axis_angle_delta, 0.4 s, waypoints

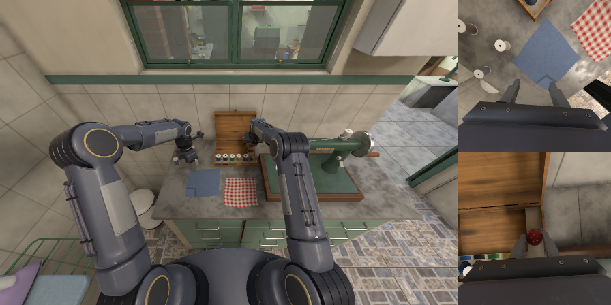R 739 -169 81, 38 -1 -92, -3 -100 0, 34. L 542 172 143, -1 0 -100, -80 -60 1, 60. Base. Camera 55 -3 740, 69 -3 -73, -4 -100 0

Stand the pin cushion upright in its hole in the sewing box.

right position: -0.1 0.1 -2.5; gripper: 0.0
base: 0.0 0.0 0.0
